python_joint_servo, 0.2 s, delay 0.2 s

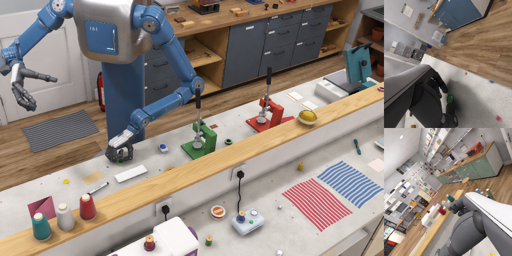R joints 28 42 -23 126 -122 51 -88, 685 -78 519, 9 96 -26, 98 -14 -17, 136, tips 21 -16 175, 30 148 177, 6 149 178, -18 150 173, -40 147 146. L joints -11 32 -21 117 32 -51 -46, 517 196 2, 34 15 -93, -40 92 1, 18, tips 24 -39 155, 24 -94 157, 9 -61 106, -14 -57 94, -30 -55 85. Torso joints 621. Camera 2002 789 1486, -78 -11 -61, -19 98 7
right.servo_j([0.490, 0.741, -0.399, 2.204, -2.138, 0.890, -1.541])
right.gripper.move(0.136)
right.move_thumb(0.021, -0.016, 0.175)
right.move_index(0.030, 0.148, 0.177)
right.move_middle(0.006, 0.149, 0.178)
right.move_ring(-0.018, 0.150, 0.173)
right.move_little(-0.040, 0.147, 0.146)
left.servo_j([-0.200, 0.558, -0.375, 2.033, 0.560, -0.888, -0.800])
left.gripper.move(0.018)
left.move_thumb(0.024, -0.039, 0.155)
left.move_index(0.024, -0.094, 0.157)
left.move_middle(0.009, -0.061, 0.106)
left.move_ring(-0.014, -0.057, 0.094)
left.move_little(-0.030, -0.055, 0.085)
torso.move(0.621)

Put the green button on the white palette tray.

right.servo_j([0.490, 0.741, -0.398, 2.205, -2.138, 0.890, -1.541])
right.move_thumb(0.021, -0.015, 0.175)
left.servo_j([-0.204, 0.559, -0.374, 2.038, 0.555, -0.889, -0.798])
left.gripper.move(0.011)
left.move_thumb(0.024, -0.044, 0.155)
left.move_index(0.025, -0.089, 0.157)
left.move_middle(0.008, -0.061, 0.106)
